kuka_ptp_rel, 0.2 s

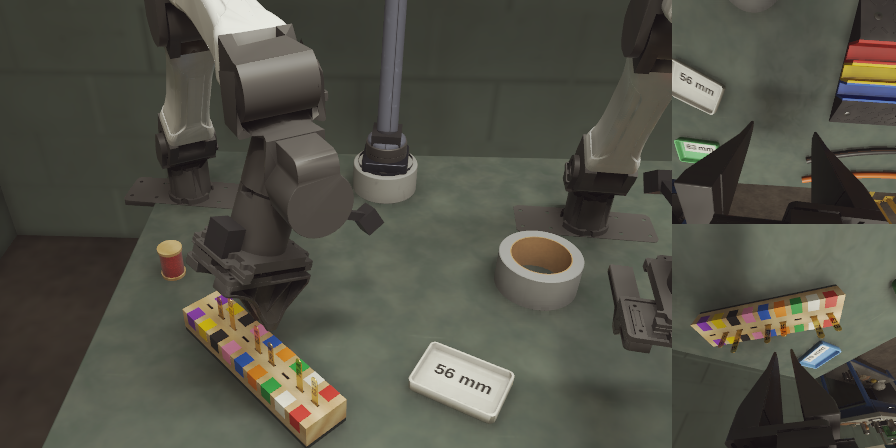R joints 33 30 69 75 111 72, 420 -92 104, 28 -25 -93, 64 76 -2, 17. L joints 1 26 74 81 88 -2, 399 294 116, -1 -3 -100, 5 100 -3, 75. Camera 906 45 583, -80 -11 -59, -14 99 0

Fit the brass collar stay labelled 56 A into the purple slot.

R: PTP_REL {A1 0.00, A2 0.15, A3 -0.18, A4 0.20, A5 0.01, A6 0.16}
